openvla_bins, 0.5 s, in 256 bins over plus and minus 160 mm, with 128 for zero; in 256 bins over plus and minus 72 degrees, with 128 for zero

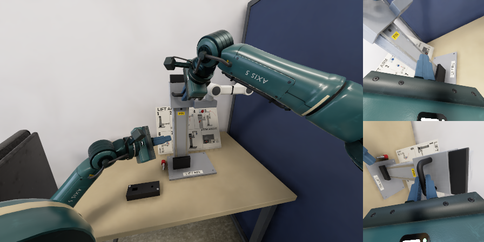R 11 -95 453, -29 29 91, -12 -96 27, 12. L -54 68 461, 76 -10 64, 29 94 -19, 0. Base. Head 28 22. Camera 481, 0 -92 -38

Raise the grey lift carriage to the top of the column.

128 128 128 128 128 128 0 99 109 161 99 121 120 76 128 128 128 128 128
